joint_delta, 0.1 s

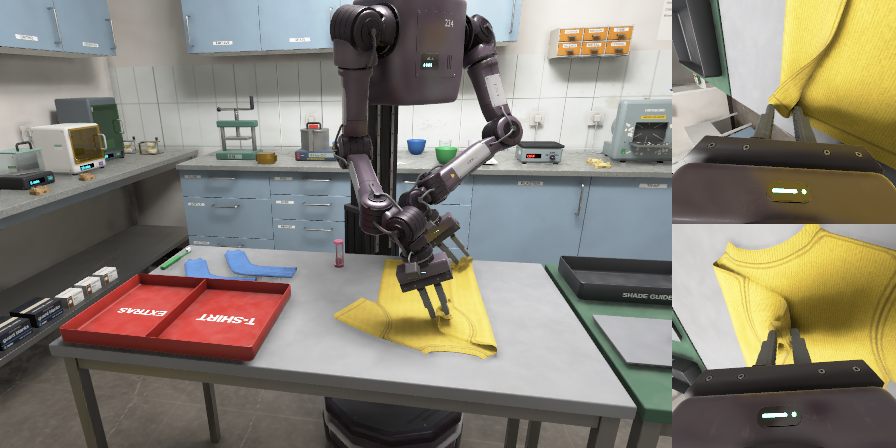R joints -12 -7 29 88 -44 -60 59, 391 -263 32, 28 25 -93, -69 -62 -37, 20. L joints 25 6 -111 79 2 -100 56, 239 17 35, 49 45 -75, -55 -50 -67, 26. Torso joints 931. Base. Camera 903 -929 509, -76 57 -32, 61 79 -2

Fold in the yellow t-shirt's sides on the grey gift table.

R499498510504488497502520 L499499500505500494500507 B500500500
